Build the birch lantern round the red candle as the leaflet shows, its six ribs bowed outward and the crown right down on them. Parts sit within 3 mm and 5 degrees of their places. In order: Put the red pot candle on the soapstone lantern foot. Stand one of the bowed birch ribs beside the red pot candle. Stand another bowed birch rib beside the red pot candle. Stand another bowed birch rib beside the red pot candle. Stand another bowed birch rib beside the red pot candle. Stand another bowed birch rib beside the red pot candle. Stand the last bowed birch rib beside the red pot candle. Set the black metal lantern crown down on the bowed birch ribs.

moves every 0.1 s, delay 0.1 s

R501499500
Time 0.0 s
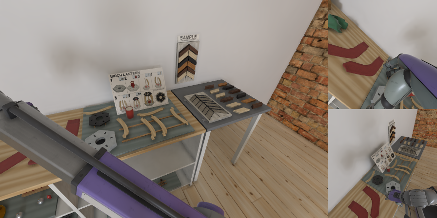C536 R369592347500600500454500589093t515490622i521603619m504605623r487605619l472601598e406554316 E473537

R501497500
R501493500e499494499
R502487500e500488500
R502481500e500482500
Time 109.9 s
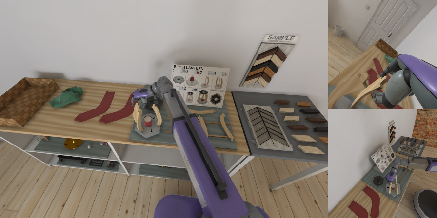C549 R459657394470595499405470512018t515519622i515572623m507532572r492529568l482530560e509618371 E507549

Rm500501507r500502507l500501504
Rm500501506r499501507l501500505
Rl500501506
hold
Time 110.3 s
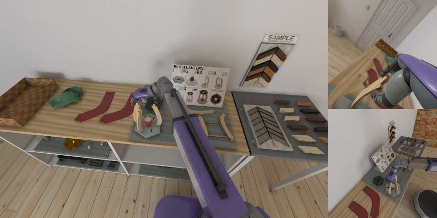C549 R459657394470595499405470512019t515520622i515574623m507534582r491531577l483531567e509618371 E507549

R502498499m500501503
Rm500501502l500501502
R502497499m500501502
R504493499m500502501
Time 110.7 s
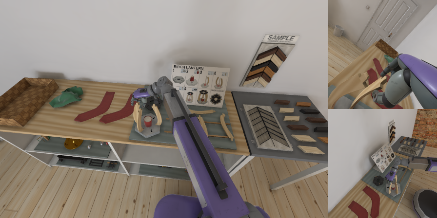C549 R460657394470595499405470512020t515520622i515575623m507535586r491531578l482532570e509617371 E507549

R506488499
R506479499r500500499
R507470500499502500500
R514471500499508499500
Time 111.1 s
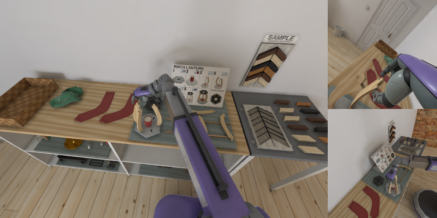C549 R461650394470595499405471512021t515520622i515575623m507536586r491531579l482532570e511610371 E507549

R523478501500515498500
R534482502500523497500
R543484503500530497500
R548488504499534497500
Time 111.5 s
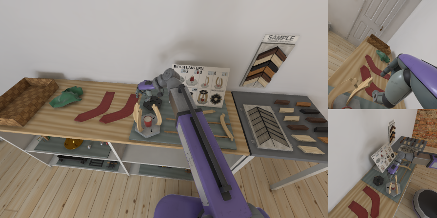C549 R473641396474596506411474537021t515520622i515575623m507537586r491531579l482532570e520603360 E507549

R549490504499535496500
R547495504499535496500
R546501504498536496500
R544509505498535497500
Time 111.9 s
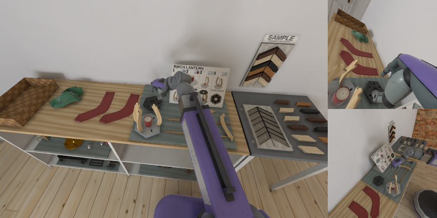C549 R493638398484598514440479577021t515520622i515575623m507537586r491531579l482532570e526600347 E507549

R543516506498535497500i500501500
R541523505497535497500
R540529505497536497500
R540533505497536498500
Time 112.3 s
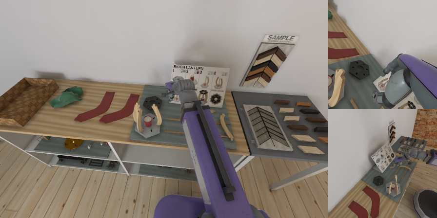C549 R511646401494599515486484598021t515520622i515575623m507537586r491531579l482532570e527606342 E507549

R540535504497535498500
R541536504496535498500
R540536504496536499500
R540536505496536500500
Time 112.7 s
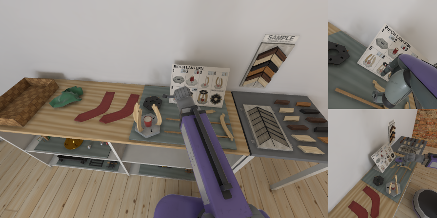C549 R529661403501599510536490593021t515520622i515575623m507537586r491531579l482532570e526617347 E507549

R540535505496535500500
R541535505497535500500
R541536505497535501500
R540536505497535502500
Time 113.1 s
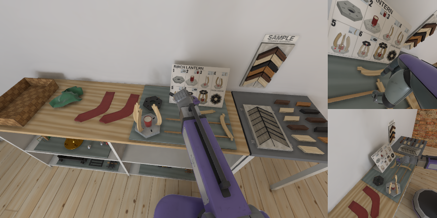C549 R546677405503600504578495563021t515520622i515575623m507537586r491531579l482532570e530628359 E507549

R540536505497535502500
R537534504498529501500
R533531503498522501500
R524523501499513501500
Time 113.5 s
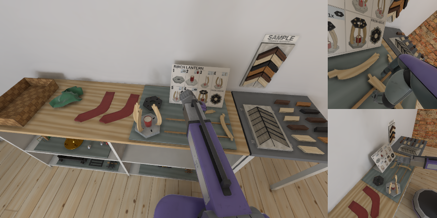C549 R562692407501600500598499522021t515520622i515575623m507537586r491531579l482532570e538639373 E507549

R515515501
R508508500
hold
hold
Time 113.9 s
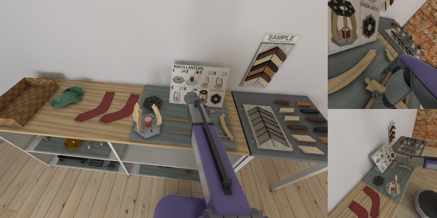C549 R567698407500600500599500515021t515520622i515575623m507537586r491531579l482532570e541643375 E507549

hold
hold
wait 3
R500506500
R499513500
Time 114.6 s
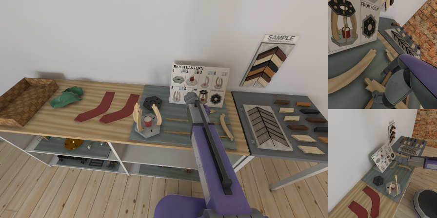C549 R567699408500600500599500515021t515520622i515575623m507537586r491531579l482532570e541644375 E507549

R499515500
R500514499
R501511499
R501507499
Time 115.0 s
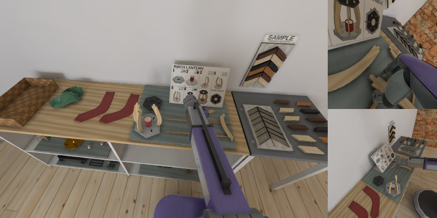C549 R567705408500600500599500515021t515520622i515575623m507537586r491531579l482532570e541649375 E507549

R500503499
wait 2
Rt500502500
Rt500505500i499496500
Rt500505500
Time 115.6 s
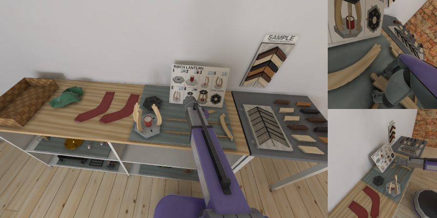C549 R566706408500600500599500515020t515521622i515575623m507537586r491531579l482532570e541650375 E507549

Rt500505500i500496500
Rt500504500i500495500
Rt500504500i500495500
Rt500504500i500495500
